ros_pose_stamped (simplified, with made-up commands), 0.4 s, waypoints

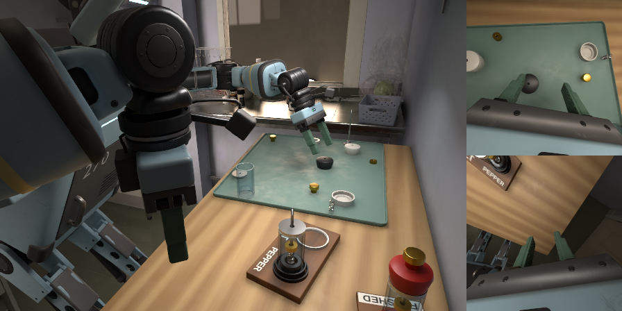R 438 -351 1041, 0 0 -100, 49 -87 0, 39. L 636 270 908, 44 -25 -86, -49 -87 0, 73. Base. Camera 579 -619 1272, -22 89 -41, 98 21 -5
right_pose: {position: {x: 0.4383, y: -0.3509, z: 1.0411}, orientation: {x: 0.967, y: 0.254, z: -0.001, w: 0.001}}
right_gripper: {position: 0.0390}
left_pose: {position: {x: 0.6355, y: 0.2702, z: 0.9081}, orientation: {x: 0.934, y: -0.246, z: 0.252, w: 0.068}}
left_gripper: {position: 0.0728}
base: {forward: 0.0000, left: 0.0000, turn_left: 0.000}

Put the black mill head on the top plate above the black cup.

right_pose: {position: {x: 0.4383, y: -0.3510, z: 1.0414}, orientation: {x: 0.968, y: 0.252, z: -0.001, w: -0.001}}
left_pose: {position: {x: 0.6443, y: 0.3034, z: 0.8856}, orientation: {x: 0.933, y: -0.249, z: 0.252, w: 0.066}}
base: {forward: -0.0001, left: 0.0004, turn_left: 0.000}
